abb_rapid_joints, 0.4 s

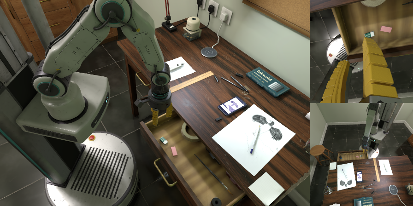R joints -16 39 122 19 -34, 405 97 163, 0 0 -100, 76 -65 0, 56. Torso joints 446. Camera 507 -424 891, -14 62 -77, 97 23 0
MoveAbsJ [-15.5,38.6,122.1,19.3,-34.3], vmax, fine, tool0;
g_MoveTo 56.0;
Set_torso [446.4];

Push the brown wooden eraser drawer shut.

MoveAbsJ [0.5,38.8,124.5,16.7,-35.7], vmax, fine, tool0;
g_MoveTo 55.1;
